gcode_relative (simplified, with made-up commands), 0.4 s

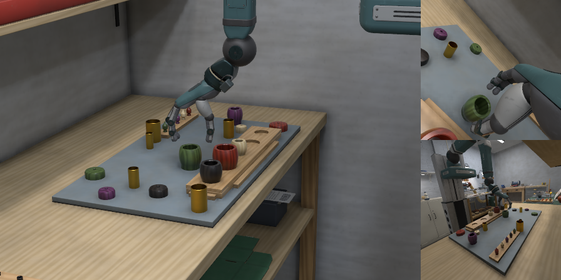R 541 64 95, -1 0 -100, 100 10 -1, 67, tips 15 6 124, 24 88 125, 6 88 125. Base. Camera -90 1494 623, 36 -88 -33, -93 -37 -2

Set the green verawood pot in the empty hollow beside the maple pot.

G91 G1 X5.4 Y-1.4 Z-4.4 A0.0 B0.0 C0.0 S66.7
